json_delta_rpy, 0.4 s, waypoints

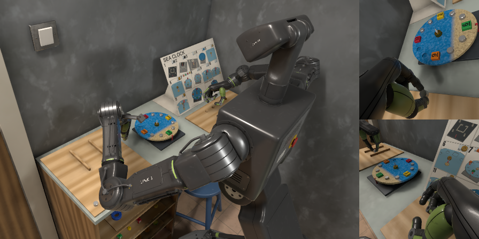R 375 -345 96, -20 61 -77, 91 40 9, 13, tips 17 27 107, 17 67 108, 6 43 74, -10 40 66, -21 39 60. L 510 82 79, 0 0 -100, -51 86 0, 4, tips 16 -33 124, 16 -59 125, 7 -45 62, -10 -43 56, -22 -42 50. Base. Camera -164 679 864, 45 -65 -61, -77 -63 9

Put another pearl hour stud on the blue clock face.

{"right": {"position": {"x": -0.2, "y": 0.1, "z": 0.2}, "grip": 0.14, "thumb": {"thumb_x": 0.1, "thumb_y": -0.2, "thumb_z": 0.0}, "index": {"index_x": 0.8, "index_y": -0.2, "index_z": -0.1}, "middle": {"middle_x": -0.8, "middle_y": 0.5, "middle_z": -0.4}, "ring": {"ring_x": 0.0, "ring_y": 0.0, "ring_z": -0.2}, "little": {"little_x": 0.2, "little_y": -0.1, "little_z": 0.1}}, "left": {"position": {"x": 26.5, "y": -89.1, "z": 0.1}, "rotation": {"roll": -0.3, "pitch": -0.2, "yaw": -8.2}, "grip": 0.00, "thumb": {"thumb_x": 0.5, "thumb_y": -11.7, "thumb_z": -3.3}, "index": {"index_x": 1.7, "index_y": 11.4, "index_z": -3.9}, "middle": {"middle_x": 0.0, "middle_y": -0.1, "middle_z": 0.0}, "ring": {"ring_x": -0.1, "ring_y": -0.2, "ring_z": -0.1}, "little": {"little_x": 0.3, "little_y": 0.0, "little_z": -0.1}}, "base": {"forward": -0.1, "left": 0.0, "turn_left": 0.0}}
